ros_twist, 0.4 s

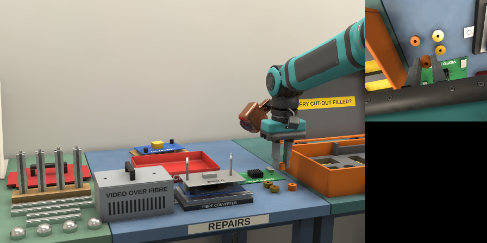R 564 -101 65, 0 1 -100, 17 99 1, 21. Camera -357 670 454, 87 -45 -23, -46 -89 0

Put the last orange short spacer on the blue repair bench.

twist: {linear: {x: -0.002, y: -0.021, z: -0.083}, angular: {x: 0.00, y: 0.00, z: 0.00}}
gripper: {position: 0.000}
